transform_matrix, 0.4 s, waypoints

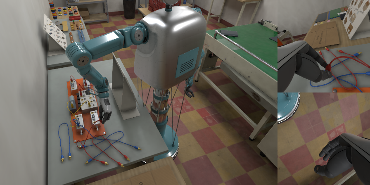R -21 -415 603, -68 -22 -70, 73 -11 -67, 25, tips 15 27 124, 21 67 125, 4 67 126. L -25 514 938, -7 41 -91, 100 9 -4, 3, tips 14 -33 125, 16 -56 127, 6 -45 64. Base. Camera -698 800 1795, 57 -48 -67, -63 -78 2
right matrix: -0.072 0.731 -0.678 -0.021 0.969 -0.110 -0.221 -0.415 -0.236 -0.673 -0.701 0.603; gripper: 0.025; thumb: 0.015 0.027 0.124; index: 0.021 0.067 0.125; middle: 0.004 0.067 0.126
left matrix: -0.064 0.995 -0.075 -0.025 0.907 0.089 0.411 0.514 0.416 -0.041 -0.908 0.938; gripper: 0.003; thumb: 0.014 -0.033 0.125; index: 0.016 -0.056 0.127; middle: 0.006 -0.045 0.064
base: 0.000 0.000 0.000

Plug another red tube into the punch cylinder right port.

right matrix: -0.072 0.731 -0.678 -0.022 0.969 -0.110 -0.221 -0.415 -0.236 -0.673 -0.701 0.603; middle: 0.004 0.067 0.125
left matrix: -0.026 0.997 -0.075 -0.015 0.734 0.070 0.675 0.524 0.678 -0.038 -0.734 0.952; gripper: 0.000; thumb: 0.016 -0.048 0.121; index: 0.018 -0.042 0.121
